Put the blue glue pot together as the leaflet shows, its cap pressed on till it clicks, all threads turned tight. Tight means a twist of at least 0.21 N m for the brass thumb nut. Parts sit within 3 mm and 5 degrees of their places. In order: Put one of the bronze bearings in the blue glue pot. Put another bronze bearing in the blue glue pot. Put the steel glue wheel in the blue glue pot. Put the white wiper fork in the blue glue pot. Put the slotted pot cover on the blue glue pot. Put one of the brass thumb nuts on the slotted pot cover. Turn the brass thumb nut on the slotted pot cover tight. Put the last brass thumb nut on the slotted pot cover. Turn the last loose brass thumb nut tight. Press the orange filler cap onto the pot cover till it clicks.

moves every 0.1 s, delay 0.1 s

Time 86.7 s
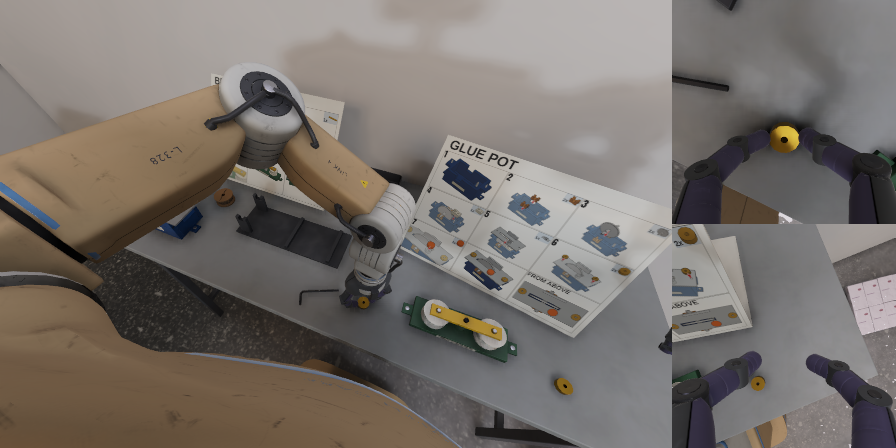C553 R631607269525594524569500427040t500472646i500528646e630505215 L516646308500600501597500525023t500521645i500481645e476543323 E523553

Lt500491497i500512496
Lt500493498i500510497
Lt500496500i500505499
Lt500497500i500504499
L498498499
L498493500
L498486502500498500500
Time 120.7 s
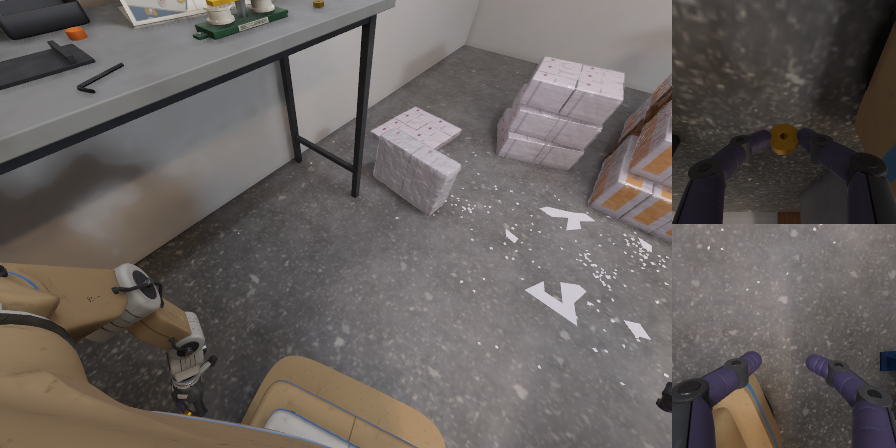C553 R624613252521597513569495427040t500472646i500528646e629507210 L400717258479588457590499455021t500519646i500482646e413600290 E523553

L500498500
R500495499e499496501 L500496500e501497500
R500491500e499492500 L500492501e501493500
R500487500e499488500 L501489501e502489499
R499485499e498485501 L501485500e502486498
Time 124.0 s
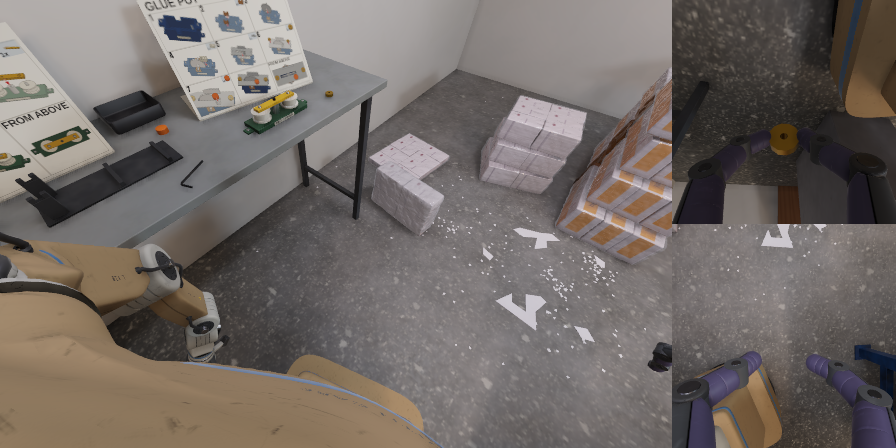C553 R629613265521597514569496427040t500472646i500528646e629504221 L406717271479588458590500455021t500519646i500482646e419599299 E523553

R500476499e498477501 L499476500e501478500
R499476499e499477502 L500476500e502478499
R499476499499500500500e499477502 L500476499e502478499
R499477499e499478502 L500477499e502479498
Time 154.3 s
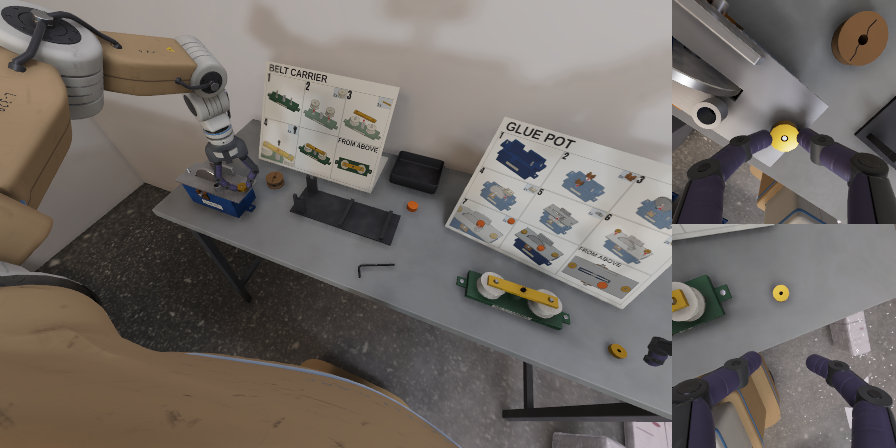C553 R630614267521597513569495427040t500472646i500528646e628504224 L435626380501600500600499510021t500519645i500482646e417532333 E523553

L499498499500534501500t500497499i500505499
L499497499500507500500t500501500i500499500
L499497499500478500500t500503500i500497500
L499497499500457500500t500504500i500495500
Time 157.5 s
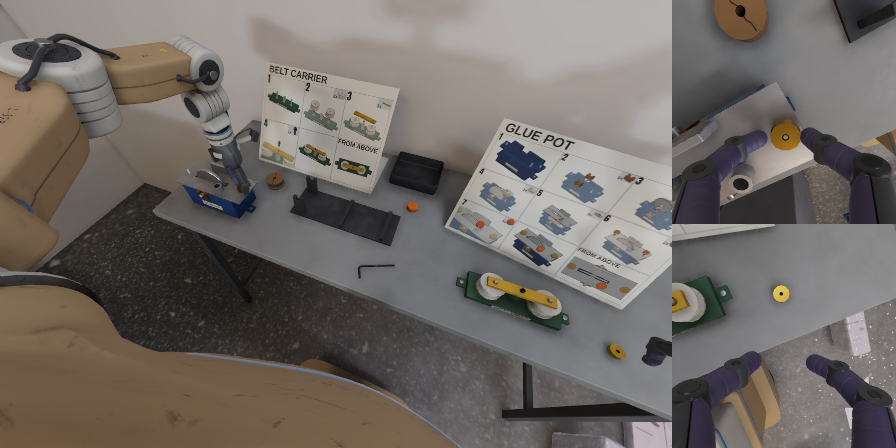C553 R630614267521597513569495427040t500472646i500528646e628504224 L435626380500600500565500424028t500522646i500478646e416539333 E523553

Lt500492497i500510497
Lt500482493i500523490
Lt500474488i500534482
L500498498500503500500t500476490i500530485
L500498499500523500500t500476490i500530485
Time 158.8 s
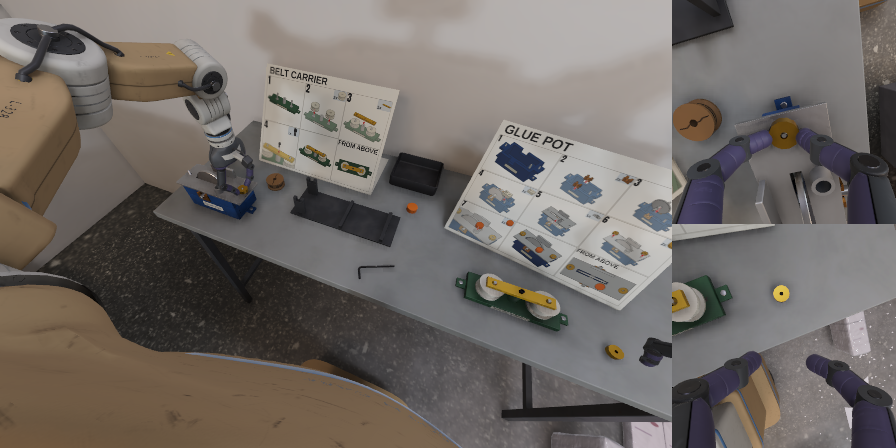C553 R630616267521597513569495427040t500472646i500528646e629505224 L435627380500600500427500432020t500519645i500482646e417534333 E523553

L500498496500562501500t500486494i500521491e502502501
L499498496500561501500t500487495i500520492e502503501
L499498496499561501500e506500502
L498498496499561501500e505501502
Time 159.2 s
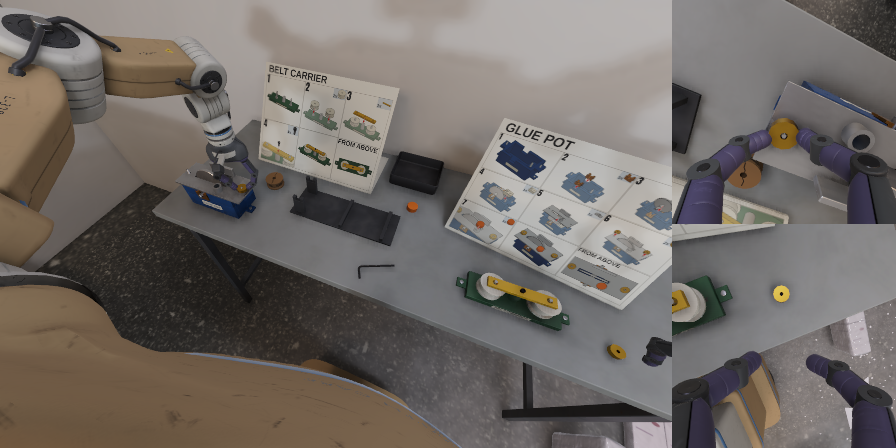C553 R630614266521597513569495427040t500472646i500528646e628504223 L435626380500600501401500515021t500519645i500481646e417533333 E523553

L498498497500561500500e503501501
L497498497500561500500
L497499497500562501500e505500501
L497499497500561501500i500520492e503503502
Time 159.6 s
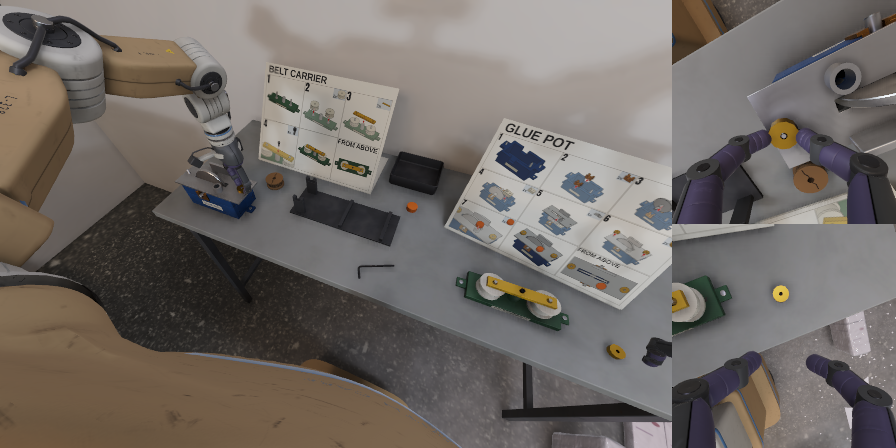C553 R630615266521597513569495427040t500472646i500528646e628504224 L436626380501600500450500587021t500519645i500481646e417533333 E523553

L496498498500560501500t500487495e502504502
L496498498500561501500e502502502
L496498499500561501500e504501502
L497498499500561500500e503501502
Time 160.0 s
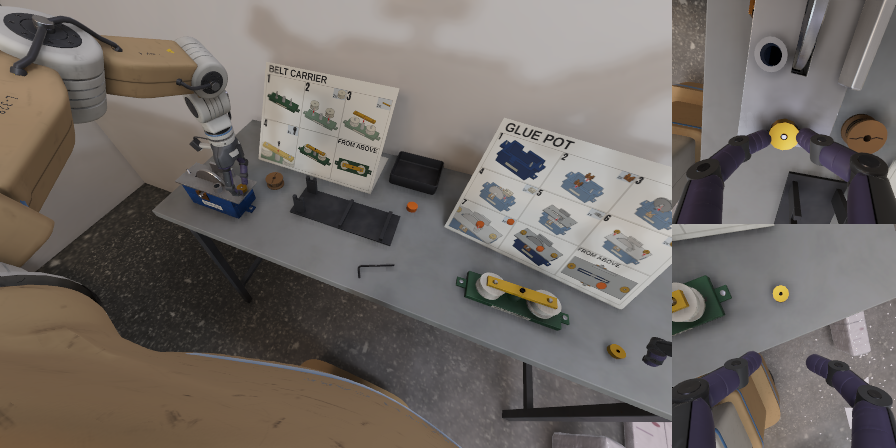C553 R630614266521597513569495427040t500472646i500528646e628504224 L436626380500600500535500594021t500519645i500481646e417533333 E523553

L497499500500561500500
L497498500501561500500e502500500
L497498500501562500500
L498498500501561500500e502501500
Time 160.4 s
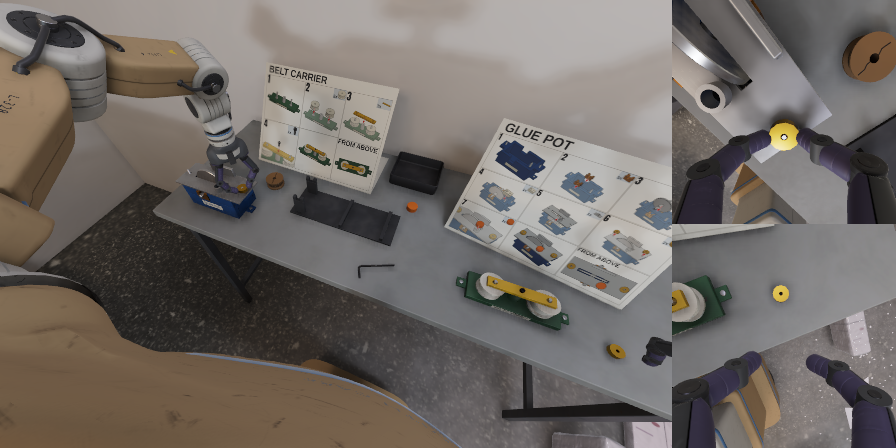C553 R630614267521597513569495427040t500472646i500528646e628504224 L435626380500600500595500531021t500519645i500481646e417532333 E523553

L498498500500556500500t500491497i500515495
L498498501500534500500t500497499i500505498
L499497500501507500500t500501500i500499500
L500497500501478500500t500502500i500496500
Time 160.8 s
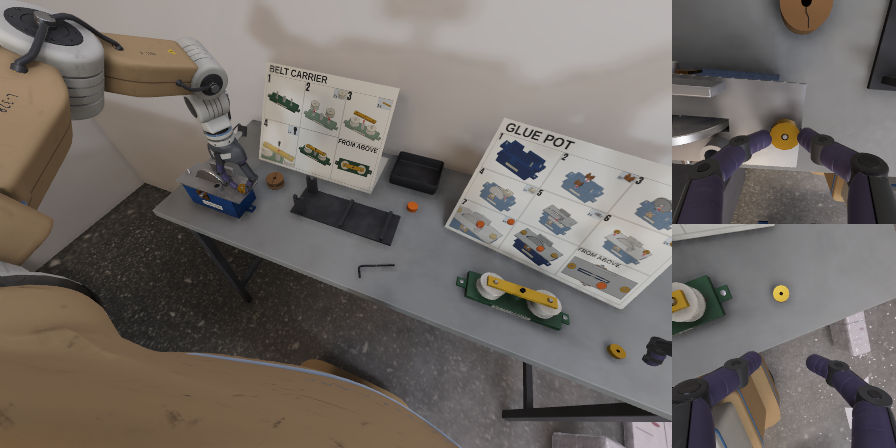C553 R630614267521597513569495427040t500472646i500528646e628504224 L435626380500600500595500469023t500521646i500481646e418532333 E523553

L499496500500458500500t500504500i500495500
L499497499500445500500
L499498497500440500500i500497500
L499499498500438500500t500502500
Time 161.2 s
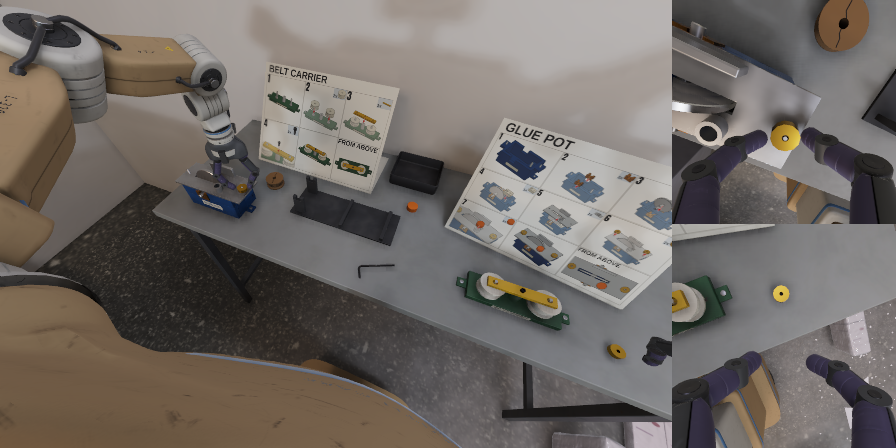C553 R630614267521597513569495427040t500472646i500528646e628504224 L435625380500600500595500531032t500525646i500476646e417535333 E523553

L499499498500439500500i500498501
L500499498500440500500e504504500
L500498498500440500500
L500498498500440500500e504501502
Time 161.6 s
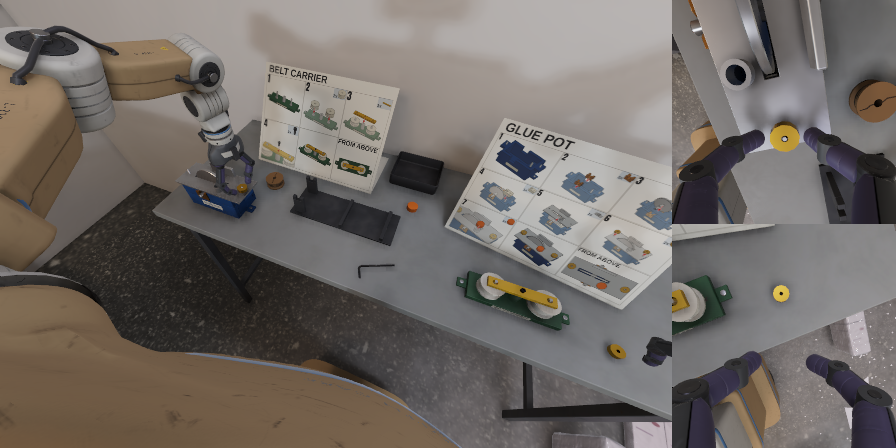C553 R630614267521597513569495427040t500472646i500528646e629504224 L435625380500600500536500593035t500526646i500474647e416537333 E523553

L499499498500438500500
L500498499500438500500e506498501
L500499498500439500500
L500498498500439500500e504501501
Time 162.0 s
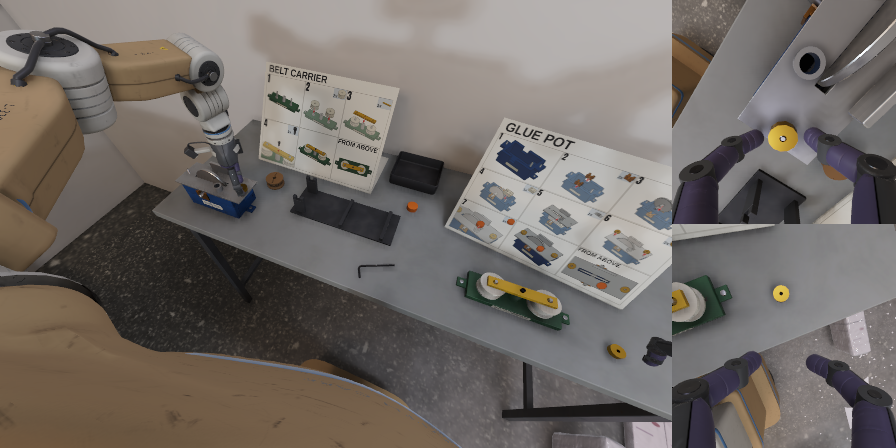C553 R630615267521597513569495427040t500472646i500528646e629504224 L435625380500600500450500587035t500526646i500474647e417537333 E523553

L499499498500439500500e504501501
L500498498500439500500e505497501
L500499498500439500500
L500499498500439500500e504502502
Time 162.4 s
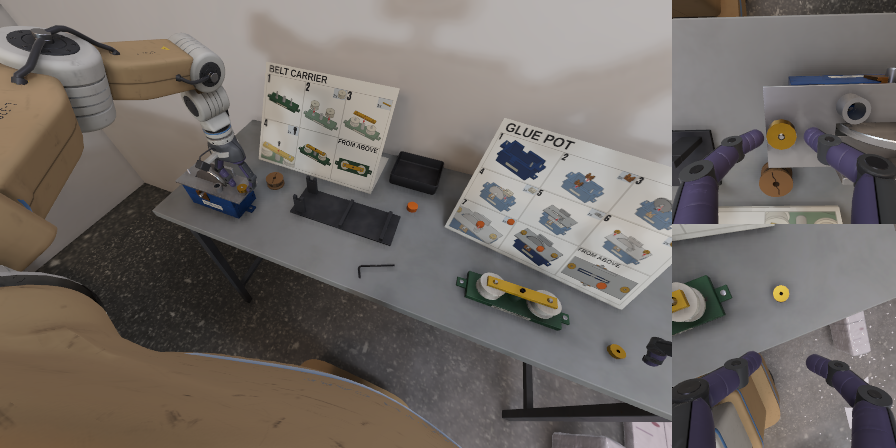C553 R630615267521597513569495427040t500472646i500528646e629504224 L435625380500600500401500517036t500526646i500474647e417537333 E523553

L499499498500438500500e503500502
L500498498501440500500
L500498499501438500500e504501500
L500498498500438499500
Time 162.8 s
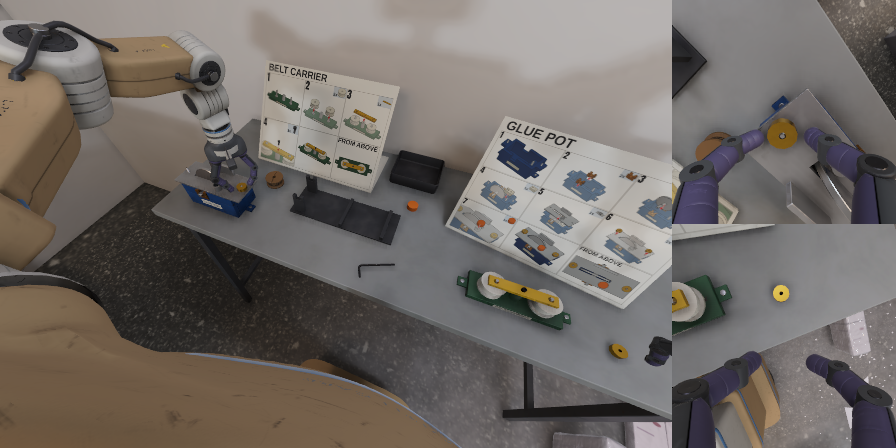C553 R630613266521597513569495427040t500472646i500528646e628503224 L435624380500600500425500434035t500526646i500474647e416536333 E523553

L500499498500438499500e503500502
L499500498500440500500
L500498499500440500500e504502502
Re499499503 L499499498500439500500
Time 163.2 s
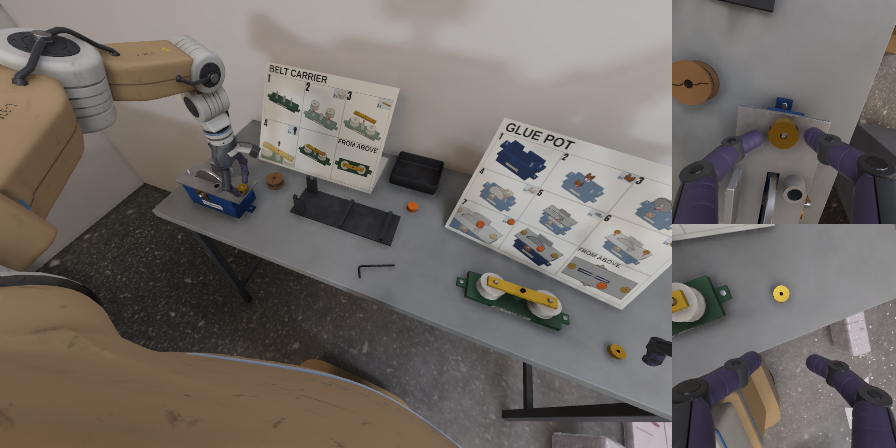C553 R630614267521597513569495427040t500472646i500528646e628504223 L435625380500600500505500400035t500526646i500474647e417537333 E523553

L500499498500443500500t500495500i500506500
L500500498501463500500
L499502498500486500500t500495500i500506500
L499499498500498500500t500498499i500504498
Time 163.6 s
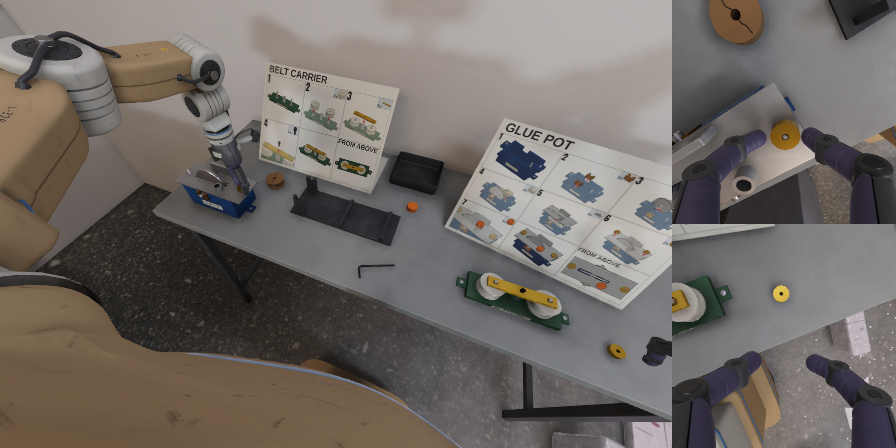C553 R630614267521597513569495427040t500472646i500528646e628504224 L435626380500600500565500424027t500522646i500479647e417539333 E523553

Lt500490496i500515494
Lt500484494i500523490
Lt500481492i500527488
L500498499501504500500t500479491i500529486
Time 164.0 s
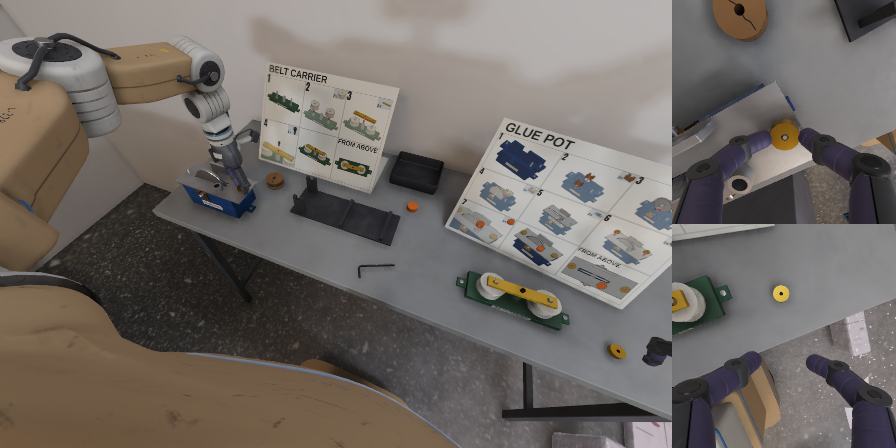C553 R630614267521597513569495427040t500472646i500528646e628504224 L435626380500600500565500424022t500521645i500483645e417539333 E523553

L500498499501524500500t500478491
L500498499500546500500t500479491i500527487
L500498499500559500500t500480492i500526488
L500498499500561500500
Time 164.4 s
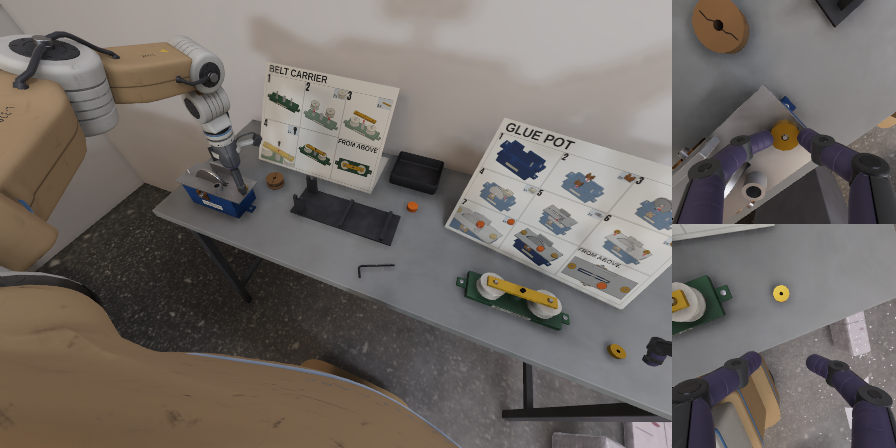C553 R630614267521597513569495427040t500472646i500528646e628504224 L435626380500600500526500403020t500520645i500483645e417537333 E523553

L499498498500561500500
L499498498500560500500t500481493i500525489
L499498498500562500500t500482493i500525489
L499498498500562501500t500483493i500524489
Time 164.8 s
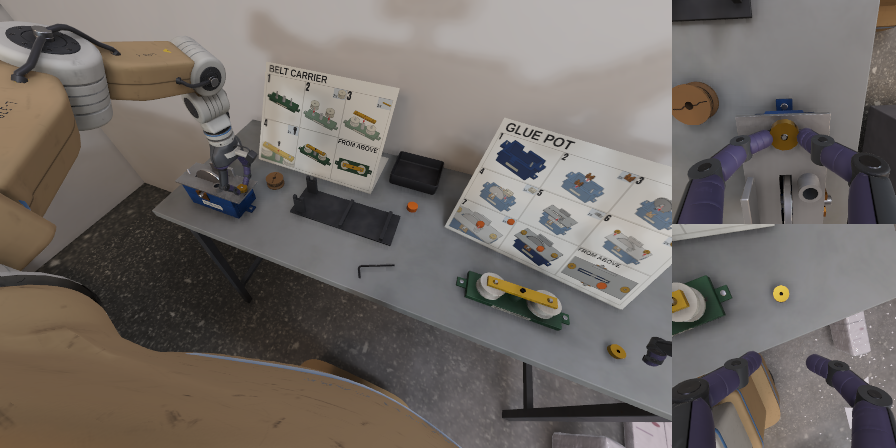C553 R630614267521597513569495427040t500472646i500528646e628504224 L435626380500600500441500419021t500519645i500482646e417535333 E523553

L499498498500560501500t500485494i500523490
L499498498500561500500t500486495i500522491
L499498498500560500500i500521491e504499501
L499498498500561500500t500487495i500520492e504503501
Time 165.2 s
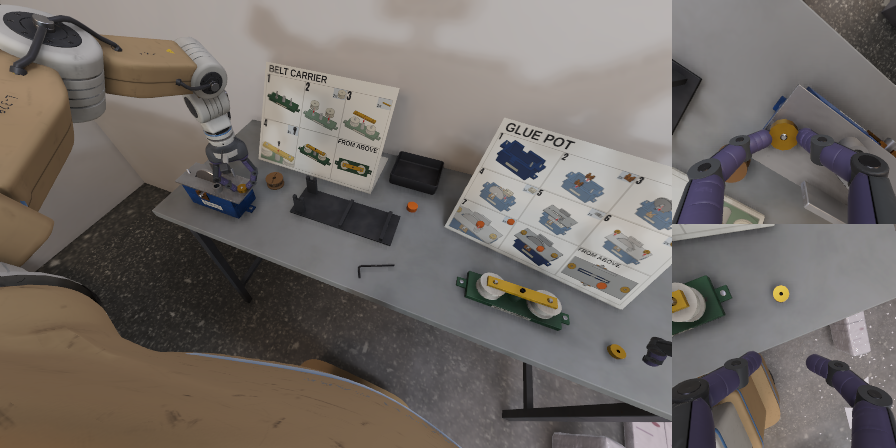C553 R630614266521597513569495427040t500472646i500528646e628504224 L435626380500600500400500495021t500519645i500482646e417532333 E523553

L498498498500560501500
L498498498500562501500t500488496i500519493e505503501
L498498498500562501500t500489496i500519493
L498499498500561500500i500518493e503503501
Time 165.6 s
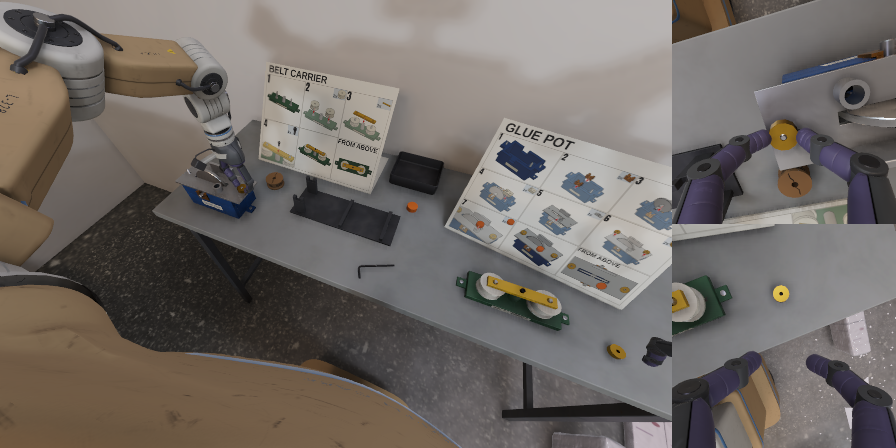C553 R630615266521597513569495427040t500472646i500528646e628504224 L435626380500600500433500574021t500519645i500481646e417533333 E523553

L498498498500561500500t500490496
L498498499500561500500i500517493e504502502
L498498499501561500500
L498499499501560500500e502503500
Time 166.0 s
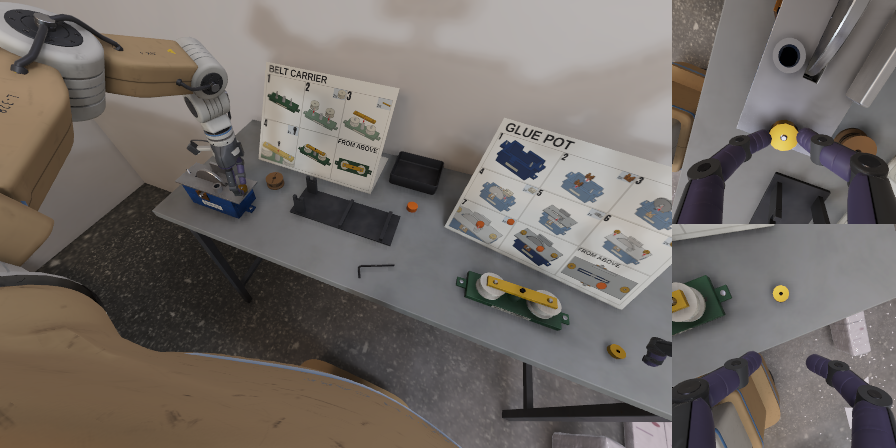C553 R630615266521597513569495427040t500472646i500528646e628504224 L435626380500600500516500599021t500519645i500481646e417533333 E523553

L498498499501560501500
L498498499500562501500e504503502
L498498500500562500500t500488496i500518493
L498498500500560500500t500487495i500519492e502503502
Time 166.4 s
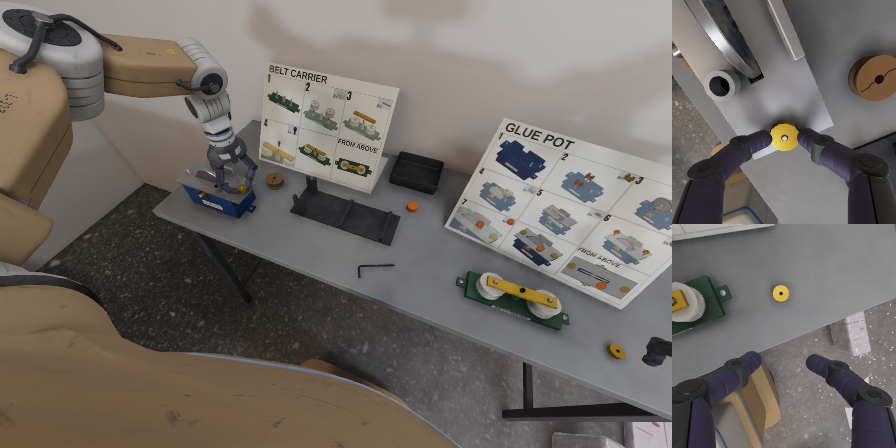C553 R630614267521597513569495427040t500472646i500528646e628504224 L435626380500600500587500550021t500520646i500482646e417533333 E523553

L498498500500561500500t500486495
L499498499500557500500t500489496i500515494
L499497499501534500500t500496499i500505499
L499497499501507500500t500501500i500499500
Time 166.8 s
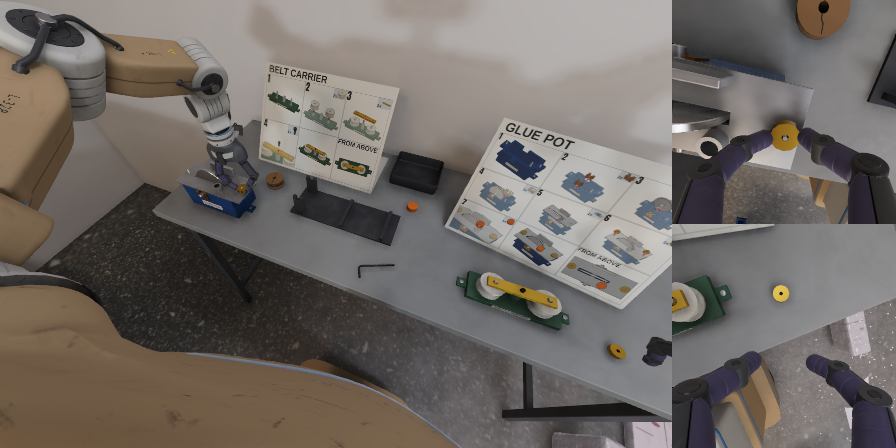C553 R630614267521597513569495427040t500472646i500528646e628504224 L435626380500600500596500471021t500520646i500482646e418531333 E523553

L499496499500480500500t500503500i500497500
L500496499500461500500t500504500i500495500
L500497499500448500500i500495500
L499498498500441500500i500495500
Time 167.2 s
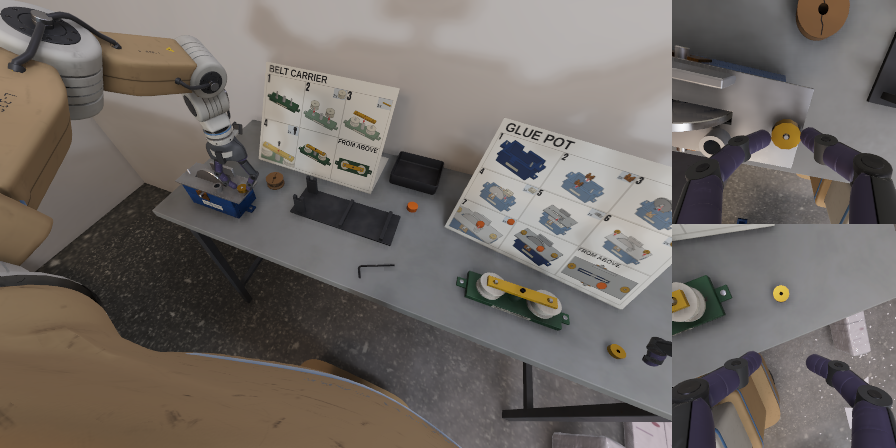C553 R630614267521597513569495427040t500472646i500528646e628504224 L435625380500600500600500505029t500524646i500479646e417533333 E523553

L499499498500440500500
L500499498500439500500t500501500
L500499498500439500500
L500499498500440500500i500499501e504503502
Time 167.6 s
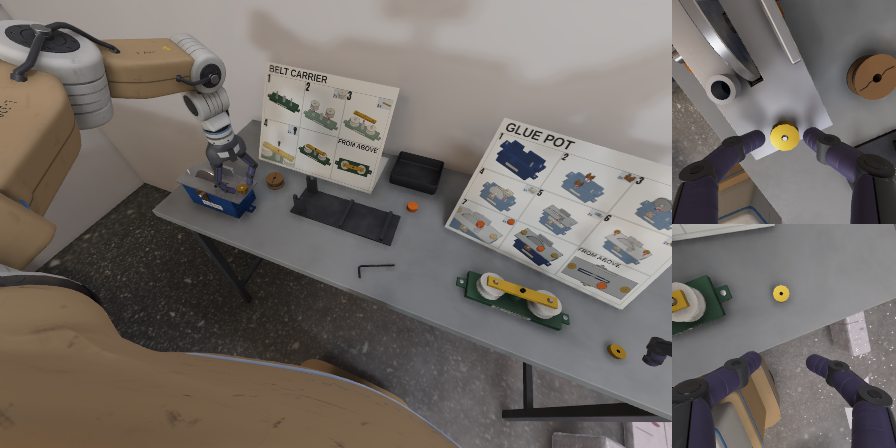C553 R630614267521597513569495427040t500472646i500528646e628504224 L435625380500600500560500580034t500526646i500475646e417537333 E523553

L500499498500439500500
L500498498501440500500e502498501
L499498498500439500500
L500498498500438500500e505500502
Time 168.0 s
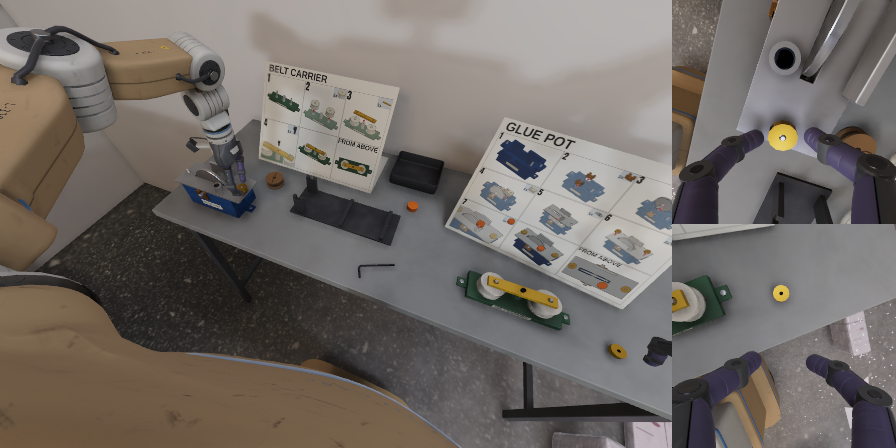C553 R630614267521597513569495427040t500472646i500528646e628504224 L435625380500600500476499597036t500526646i500474647e417537333 E523553

L500500498500438500500e505500502
L500498498500439500500
L500498499500440499500e504501501
L499499498500439500500
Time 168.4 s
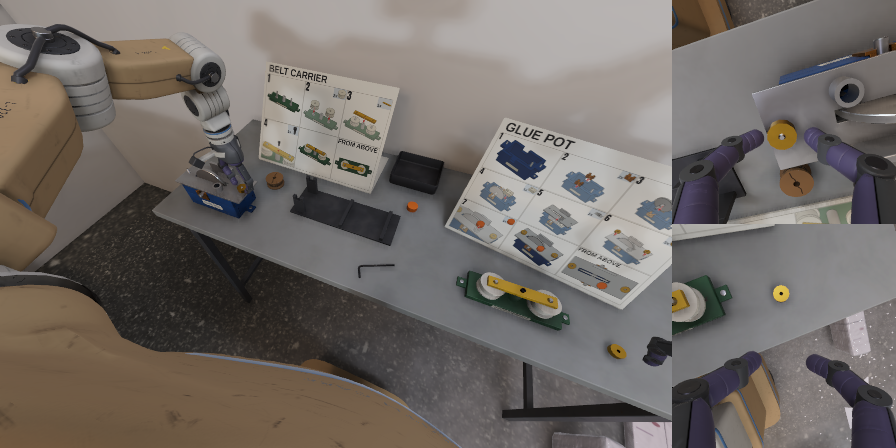C553 R630614267521597513569495427040t500472646i500528646e628504224 L435625380500600500409500542036t500526646i500474647e417537333 E523553

L500498498500438500500e504499501
L500499497500438500500
L500498498501439500500e502498500
L499499498500439500500
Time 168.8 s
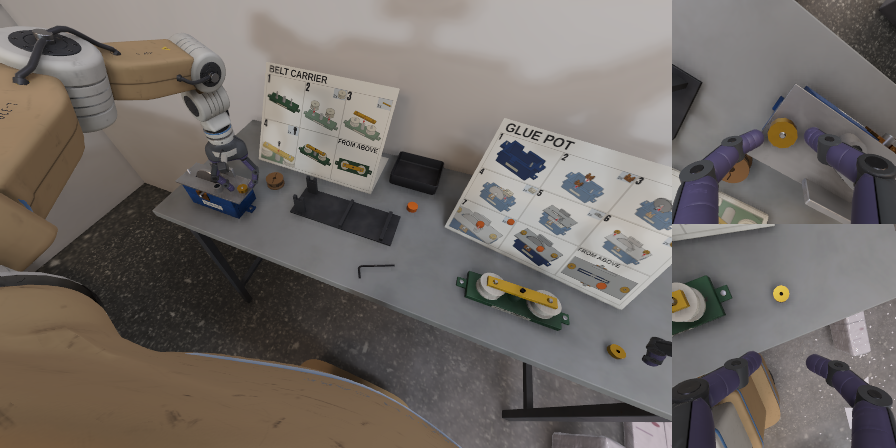C553 R630615267521597513569495427040t500472646i500528646e628504224 L435625380500600500411500455036t500526646i500474647e417537333 E523553

L499498499500440499500e503501502
L499499498500439500500e504502501
L500499498500439500500e504500501
L500500498500443500500t500495500i500506500
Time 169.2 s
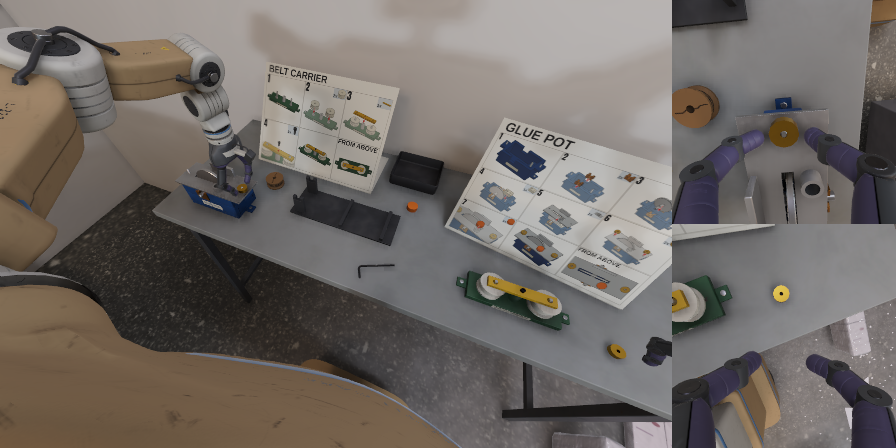C553 R630614267521597513569495427040t500472646i500528646e628504224 L435625380500600500478500402036t500526646i500474647e417537333 E523553

L500501498501464500500
L499501498501485500500t500495500i500506500
Lt500497499i500505498
Lt500490497i500514495
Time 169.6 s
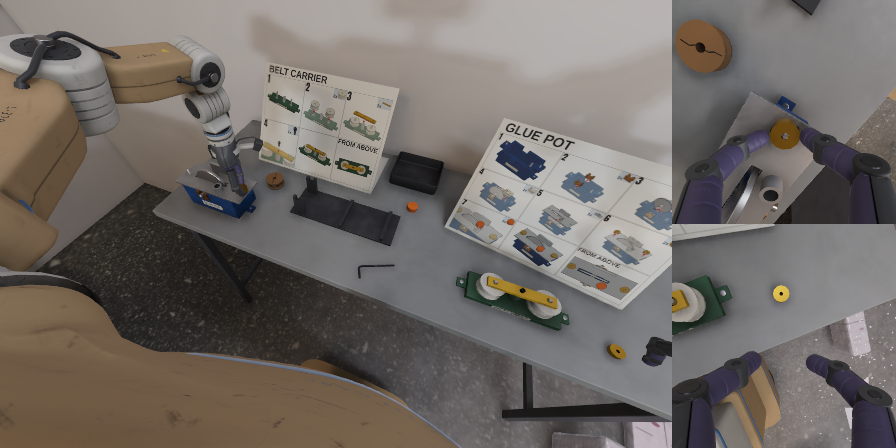C553 R630614267521597513569495427040t500472646i500528646e628504224 L435626380500600500522501402026t500522646i500480647e416538333 E523553

Lt500489496i500515494
Lt500492497i500512496
L501498499500502500500t500490496i500514494
L501498499500514500500t500484494i500523490
L501498499500530500500t500482493i500525489
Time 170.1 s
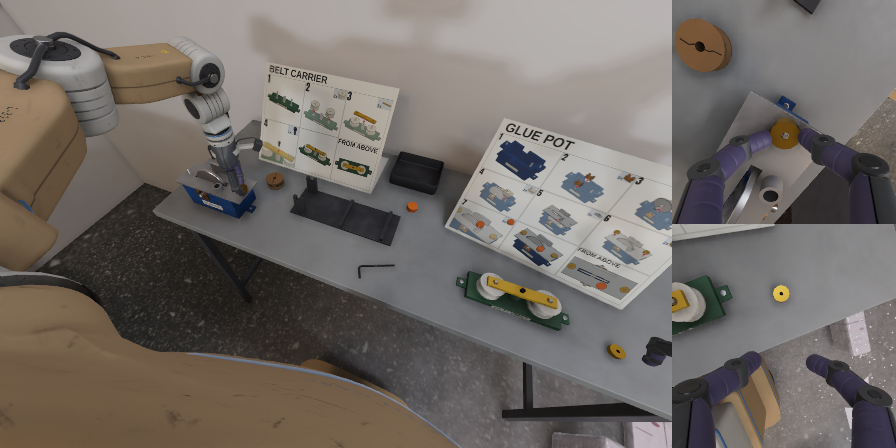C553 R630614267521597513569495427040t500472646i500528646e628504224 L435626380500600500518500402022t500520645i500482646e417538333 E523553

L500498498500545500500t500480492i500527487e504491501
L500497498500554500500t500478490i500531484
L500497498500558500500t500475488i500535481
L501498498500561500500t500473486i500539477
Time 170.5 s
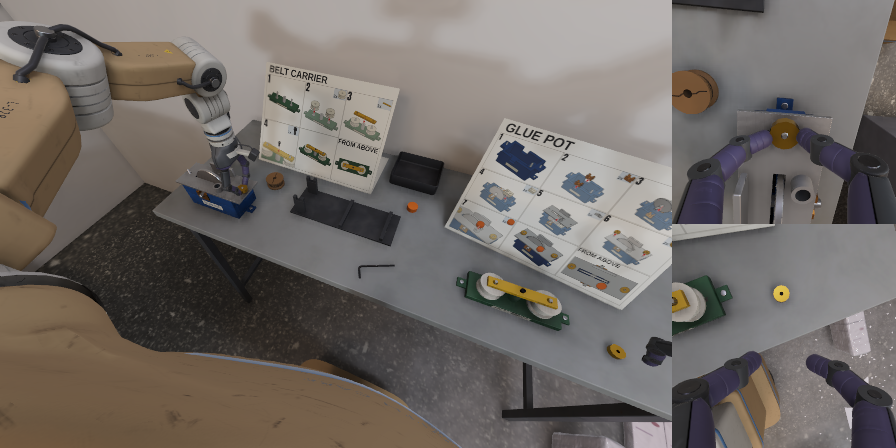C553 R630614267521597513569495427040t500472646i500528646e628504224 L435626380500600500453500412020t500519645i500482646e417535333 E523553

L500497497500560500500
L500497496500559500500t500472485i500540476e503499500
L500497496500560501500e504500501
L500497496500560501500e505501501
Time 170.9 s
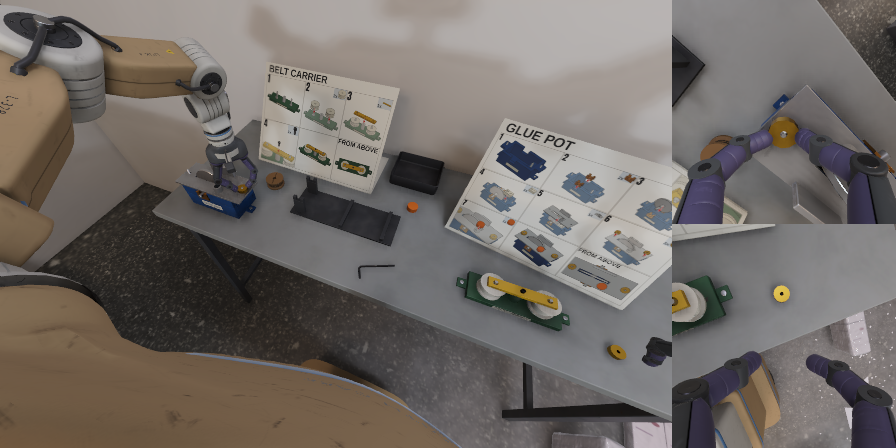C553 R630614266521597513569495427040t500472646i500528646e628504223 L435626380501600501402501480019t500518645i500482645e417533332 E523553

L499497495499560501500e506502502
L498500493499560501500t500476488i500538477e504505500
L495501493499560501500e502503501
L494501494499556501500e504502501
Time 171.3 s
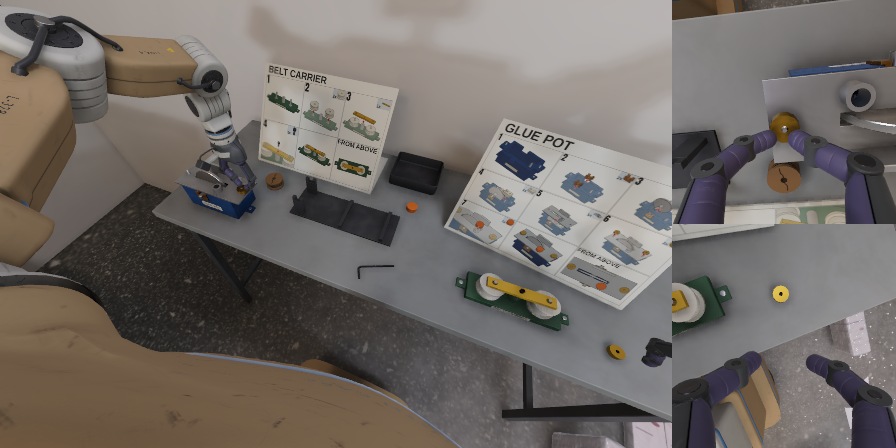C553 R630615266521597513569495427040t500472646i500528646e628504223 L436625381501600501422500562009t500512642i500486645e416533332 E523553

L493502495499542501500e504502502
L493502496499525501500e505505501
L492502497499521502500
L492502497500523502500
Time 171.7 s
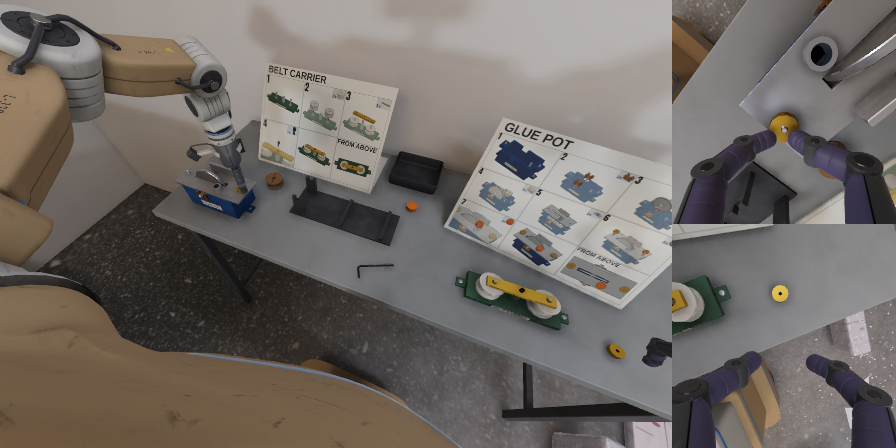C553 R630615266521597513569495427040t500472646i500528646e628504224 L436625381502600501467500594009t500512642i500486645e417533333 E523553

L492502498500525501500
L492502498500525501500e503504500
L492502499500525502500
L492502500500525502500
